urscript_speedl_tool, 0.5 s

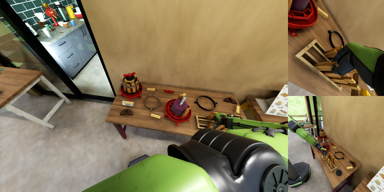R 579 731 291, 34 93 -13, 17 7 98, 11, tips 15 35 125, 24 60 125, 6 61 125, -10 41 66. Base. Head -23 53. Camera 869, 0 80 61, 100 0 0

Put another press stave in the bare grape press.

speedl(in_tool([0.000, 0.000, 0.000, 0.00, 0.00, 0.00]), a=5)
rq_move(255)
set_thumb([0.001, 0.021, -0.007])
set_index([-0.002, -0.009, -0.002])
set_middle([0.000, -0.008, -0.002])
set_ring([0.000, 0.000, -0.004])
set_base([0.000, 0.000, 0.000])
set_head([0.00, 0.00])
